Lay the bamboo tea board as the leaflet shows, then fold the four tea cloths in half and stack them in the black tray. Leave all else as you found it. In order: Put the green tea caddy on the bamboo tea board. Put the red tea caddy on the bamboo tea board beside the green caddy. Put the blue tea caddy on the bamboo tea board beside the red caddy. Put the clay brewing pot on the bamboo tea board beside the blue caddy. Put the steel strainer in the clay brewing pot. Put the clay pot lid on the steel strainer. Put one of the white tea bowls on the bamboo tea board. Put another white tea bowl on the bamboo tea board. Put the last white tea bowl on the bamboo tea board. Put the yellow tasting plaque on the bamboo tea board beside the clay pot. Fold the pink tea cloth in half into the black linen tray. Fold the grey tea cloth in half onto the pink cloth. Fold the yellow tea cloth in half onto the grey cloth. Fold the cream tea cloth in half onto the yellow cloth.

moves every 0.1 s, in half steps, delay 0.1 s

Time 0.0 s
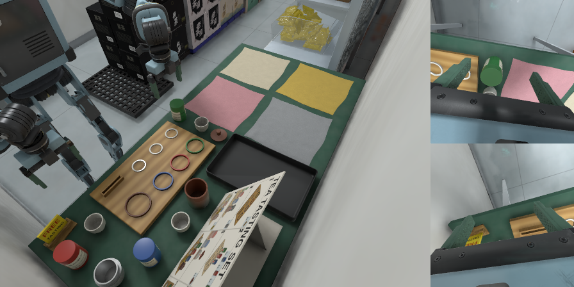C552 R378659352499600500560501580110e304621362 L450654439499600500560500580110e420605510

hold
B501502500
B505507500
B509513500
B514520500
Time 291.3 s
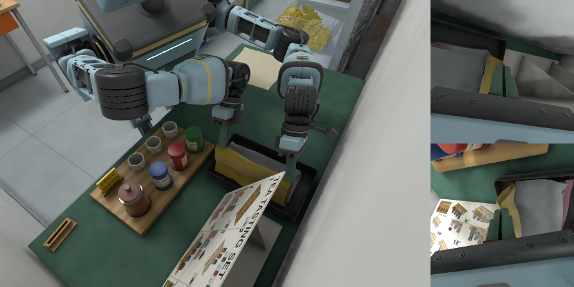C552 R501654369485586451547550572002e450583352 L545655340493584446453449428002e558616446

R510514515502500500500 L510514515
R510514515 L510514515
R510514515e514504512 L510514515502500500500
R510514515 L510514515
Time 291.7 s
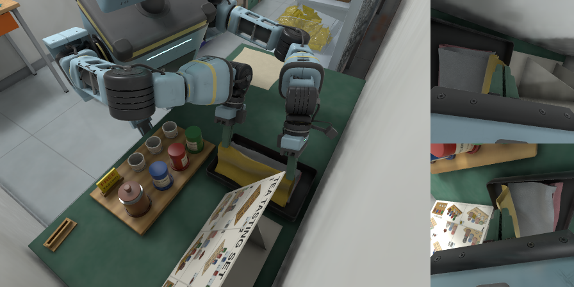C552 R503657372485586451547550573002e453586354 L547658343494584446453450427002e560618449

R510514515502500498500 L510514515
R508514515 L510516515
R508514515 L510516515502500498500e507500511
R510514515 L510514515e508498513
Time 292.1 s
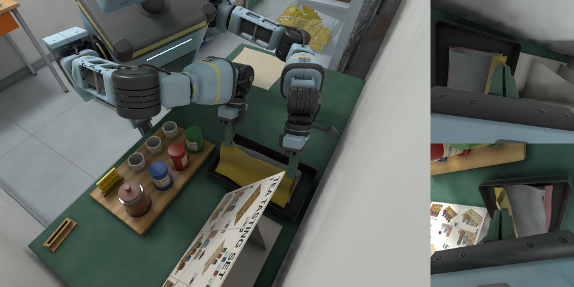C552 R505660376486587452548548573002e456587357 L550661346494585447452451427002e562620452

R510514515502500500500 L510512515
R510514515 L510514515502500500500
R510514515502500498500 L510516515
R510514515 L510514515
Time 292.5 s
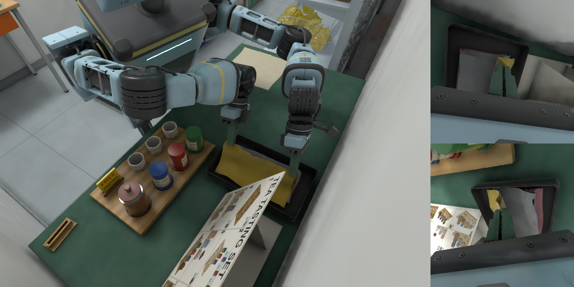C552 R507663379486587453548548574002e459590359 L552664349495585448452452426002e563620455

R510514515 L510514515
R510514517502500500500 L510512515
R510514517 L510512517502500498500
R510512515 L510512517
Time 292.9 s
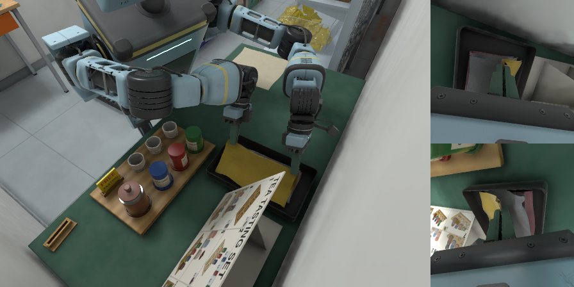C552 R509667382486588454548546574002e461592361 L554667353495585448452453426002e565622458

R510510515 L510514515
R510512517 L512514517
R512512517502500498500 L510512517
R510512517 L510510515
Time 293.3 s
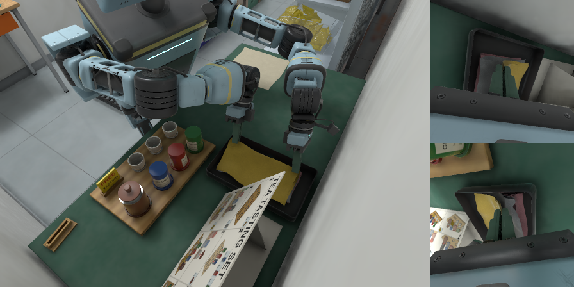C552 R512669386486588454548546574002e464594364 L556670356496586449452454426002e566623461

R510510515 L510510513502500500500
R510510513 L510510513
R507508509 L507510511
R505508509 L505508509
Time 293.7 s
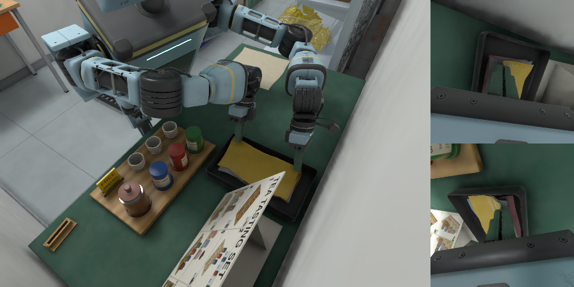C552 R514671389487588455549545575002e466597366 L558672359496586450452454425002e567624464

L505504505
R502502504 L502502504
hold
hold
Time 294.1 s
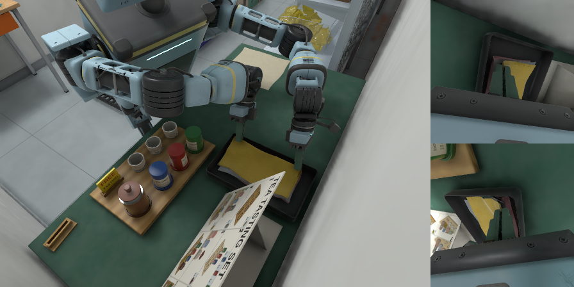C552 R515672390487588455549545575002e467598368 L559673360496586450452454425002e567624465

L500500500
hold
Re497510494
Re499522494
Re497530490
R500500500500500500516e495534489 L500500500500500500516
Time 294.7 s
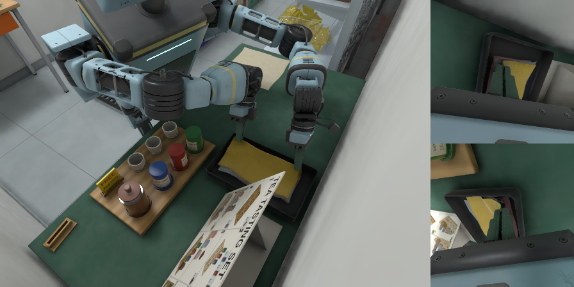C552 R515672390487588455549545575002e466600367 L559673361496586450452454425002e567625465

R500500498e495526491 L500500498
R498498496e498506496 L497496494
R495498495 L495496495
R495496495 L495498495
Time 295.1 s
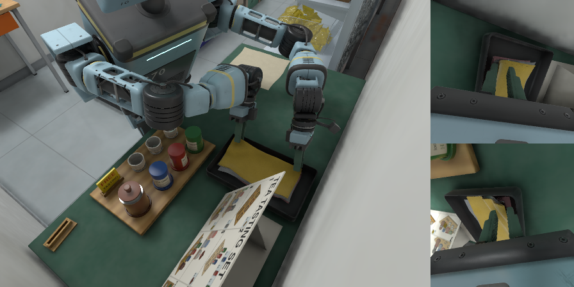C552 R514672389487588455549545575018e466604365 L559672360496586450452454425018e567624465

R497498494 L498500496
hold
R500498500 L500498500
R500496502 L500496502
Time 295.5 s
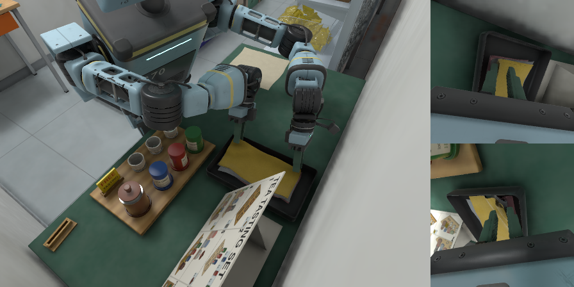C552 R514671388487588455549545575018e465604364 L558672359496586450452454425018e567624464

R500492504 L500492504
R501490506 L501490506
R503486510 L501486508
R503482510 L501482512
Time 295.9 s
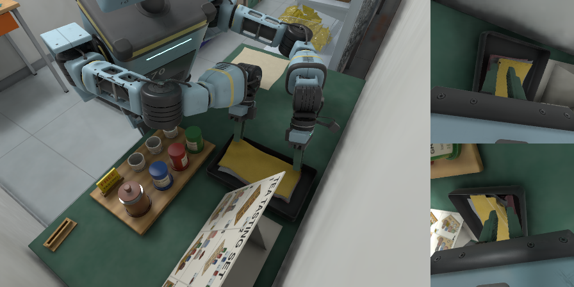C552 R514670389487588455549545575018e465603365 L558671360496586450452454425018e567623465

R503478512 L500478514
R503474512 L500474514
R504470516e505476511 L502470516
R504468518e506468515 L502468520e510478517
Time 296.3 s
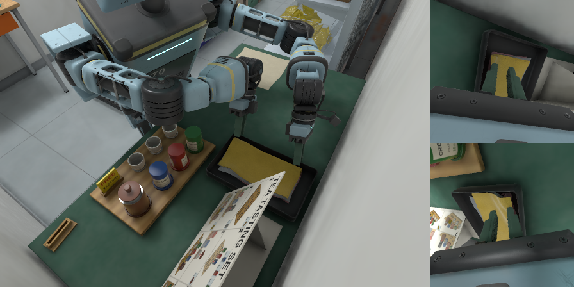C552 R515665392487588455549545575018e466601366 L558666363496586450452454425018e569622467

R506464519 L501466522
R506462519e505490511 L502462520
R504466518e505504507 L500468518
R504474514e505504507 L500472516
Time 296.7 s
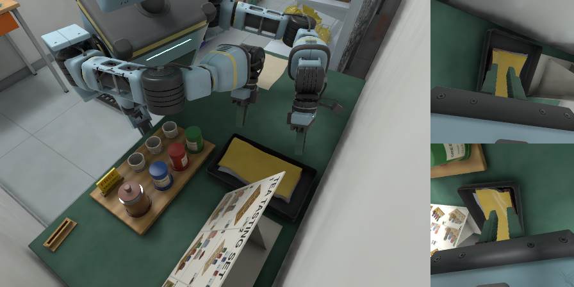C552 R516658396487588455549545575018e467596369 L559659367496586450452454425018e571617471

R503480510e502506504 L500478512
R501486508e502512502 L501486508
R500492504
L502496502
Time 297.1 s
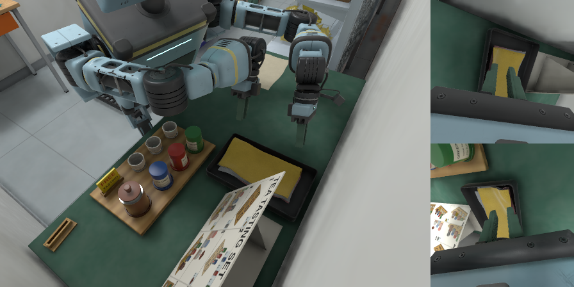C552 R516653398487588455549545575018e468598370 L559654370496586450452454425018e572615473

hold
L500500500
hold
hold
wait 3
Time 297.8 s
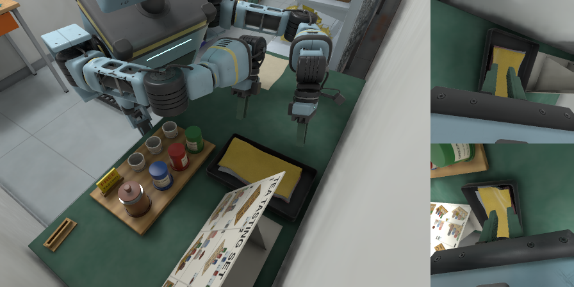C552 R516653398487588455549545575018e468598370 L559654370496586450452454425018e572615474

B500500501
B500500508
B500500519
L500500500 B500500532
B500500543
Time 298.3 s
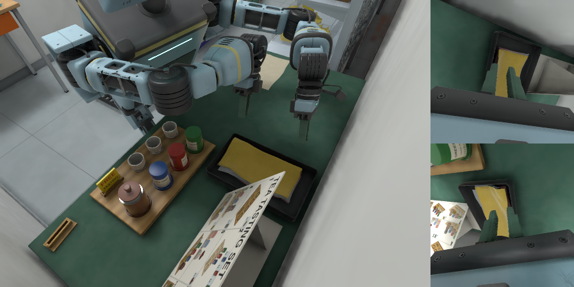C552 R519653401489588454546545577018e471598371 L562654374498586450455454423018e571615477

B500500553
B500500562
B500500570
B500500574
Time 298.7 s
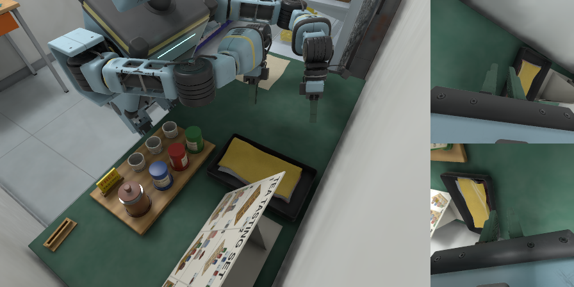C552 R529653417497588453532545583018e485598378 L576654397506586450468454417018e568615498

B500500577
B500500577
B500500577
B500500572
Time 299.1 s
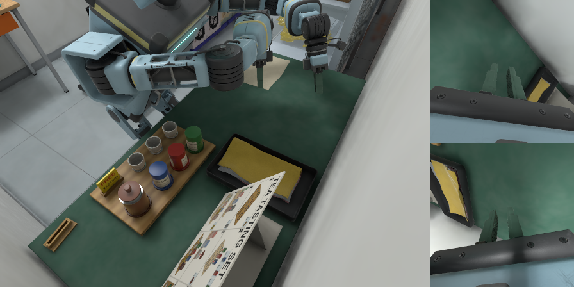C552 R537653440507588454512545588018e503598392 L588654432518586453488454412018e557615528

B500500567
B500500560
B500500552
B500500542
